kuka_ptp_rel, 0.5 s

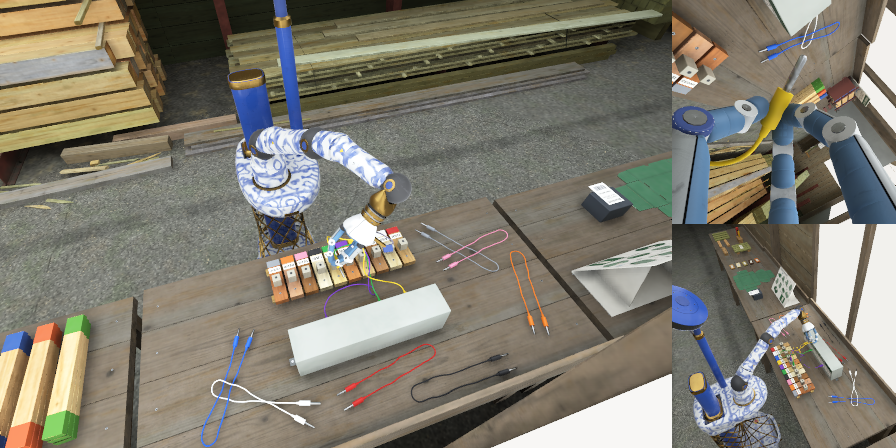R joints -31 57 -20 32 -28 98 79, 658 90 323, 14 -69 -71, 40 -62 68, 6, tips 0 -22 146, 5 2 147, -5 2 147. Torso joints 577. Base. Camera 1153 -43 1092, -61 17 -77, 31 95 -3

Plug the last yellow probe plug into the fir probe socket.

PTP_REL {A1 -11.76, A2 -6.18, A3 -1.75, A4 21.67, A5 -13.31, A6 -15.08, A7 -12.98}
GRIP(17.4)
